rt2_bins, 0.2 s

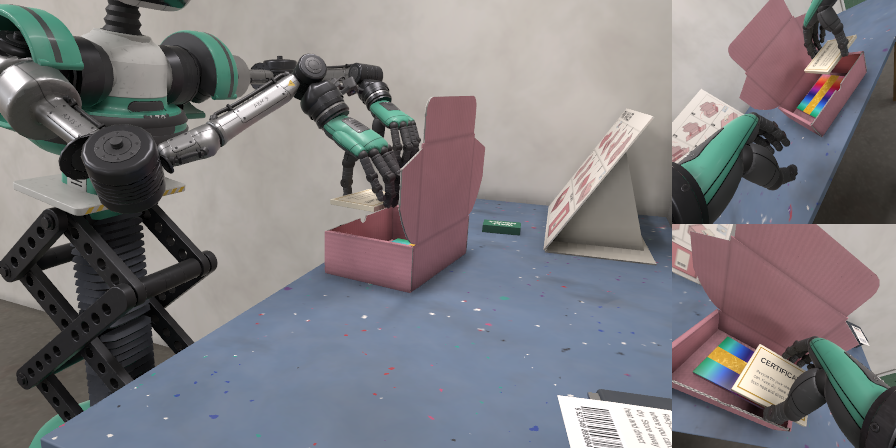R 565 49 914, 4 12 -99, 99 -15 2, 80, tips 15 -1 125, 21 94 126, 4 95 125, -13 94 122, -28 93 108. L 495 319 931, 8 -5 -100, -85 52 -10, 30, tips 15 -24 125, 21 -69 126, 4 -70 125, -12 -69 121, -28 -71 109. Base. Camera 904 -760 1089, -43 87 -25, 89 45 1

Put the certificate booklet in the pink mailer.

0 131 156 127 127 128 132 81 128 128 128 128 128 128 128 128 128 128 128 128 128 128 128 128 128 128 128 128 128 176 128 128 128 128 128 128 128 128 128 128 128 128 128 128 128 128 128 128
